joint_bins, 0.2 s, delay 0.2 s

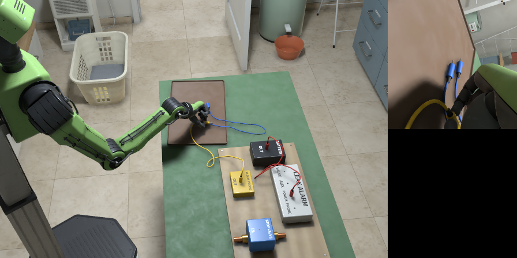R joints 21 -4 87 -57 -57, 645 -150 24, 42 -45 -79, 73 69 0, 1, tips 19 35 107, 18 58 108, 6 44 63, -10 42 56. Torso joints 757. Base. Camera -134 -1194 1336, 39 57 -72, 80 -59 -3

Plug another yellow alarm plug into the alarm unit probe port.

132 139 137 113 159 0 128 127 129 127 129 129 128 128 128 128 128 128 128 128 128 128
